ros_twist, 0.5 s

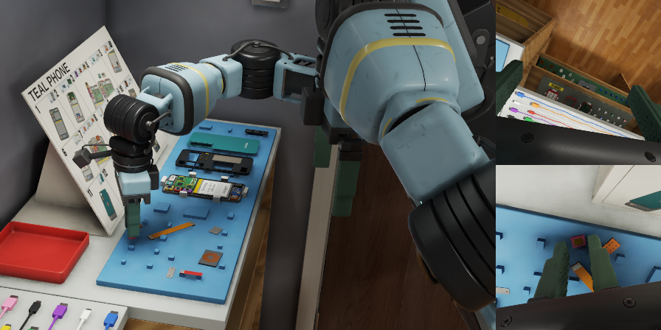R 581 -220 37, 0 0 -100, 18 -98 0, 21. L 330 157 335, 0 0 -100, 0 100 0, 110. Base. Camera 538 923 744, -12 -88 -45, -99 10 7

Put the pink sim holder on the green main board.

right_twist: {linear: {x: -0.002, y: 0.002, z: -0.023}, angular: {x: 0.00, y: 0.00, z: 0.00}}
right_gripper: {position: 0.021}
left_twist: {linear: {x: 0.000, y: 0.000, z: 0.000}, angular: {x: 0.00, y: 0.00, z: 0.00}}
left_gripper: {position: 0.110}
cmd_vel: {linear: {x: 0.000, y: 0.000}, angular: {z: 0.000}}
